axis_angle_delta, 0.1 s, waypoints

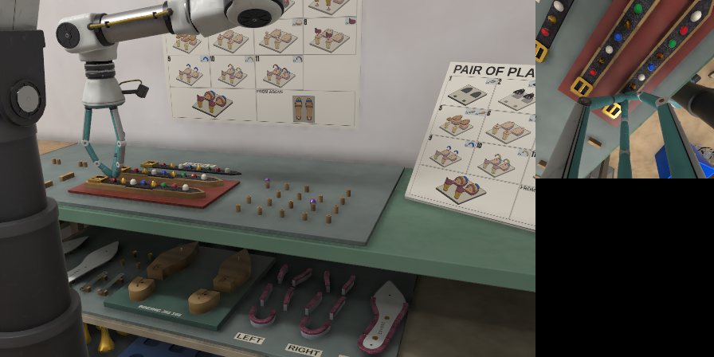R 395 147 55, 0 0 -100, -99 -17 0, 0, tips 0 -4 200, 6 2 201, -3 2 200. Base. Camera -456 -575 361, 88 37 -30, 38 -93 -3

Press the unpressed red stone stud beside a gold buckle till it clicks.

position: -0.1 -2.4 0.5; rotation: 0.99 0.08 -0.11 0.6; thumb: 0.0 0.0 -0.2; index: -0.4 -0.1 -0.4; middle: 0.2 -0.1 -0.4
base: 0.0 0.0 0.0
